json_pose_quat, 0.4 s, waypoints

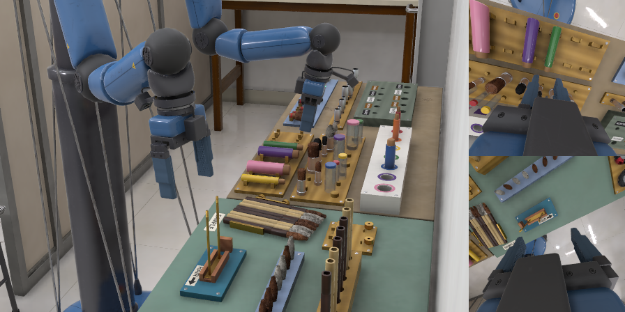R 520 -390 200, 12 0 -99, 0 -100 0, 94. L 419 232 83, -16 -6 -98, -35 94 0, 32. Base. Camera 1201 -1242 704, -52 76 -39, 83 56 -2
{"right": {"position": [0.520, -0.390, 0.200], "rotation": [0.001, 0.998, 0.000, 0.059], "gripper": 0.094}, "left": {"position": [0.419, 0.232, 0.083], "rotation": [0.086, 0.177, -0.980, 0.015], "gripper": 0.032}, "base": [0.000, 0.000, 0.000]}

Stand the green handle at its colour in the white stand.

{"left": {"position": [0.414, 0.229, 0.030], "rotation": [0.119, 0.151, -0.981, 0.019]}}
